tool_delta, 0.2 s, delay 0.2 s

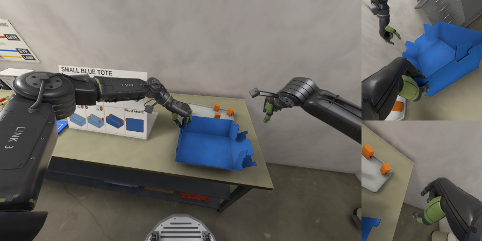R 381 393 416, 14 99 1, 35 -6 94, 32, tips 15 15 124, 15 79 125, 6 44 74, -10 40 66, -21 39 60. L 15 447 397, 16 99 -5, -96 17 21, 0, tips 16 -30 124, 20 -45 124, 4 -45 124, -12 -45 121, -27 -48 109. Base. Head 0 46. Camera 521, 0 72 70, 100 0 0

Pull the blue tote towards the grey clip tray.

R589542488505495509502t500498500i500501500m500500501r500500500l500500500 L493495501501498493499t503472489i498520488m500507496r500501499l500500500 B500500500
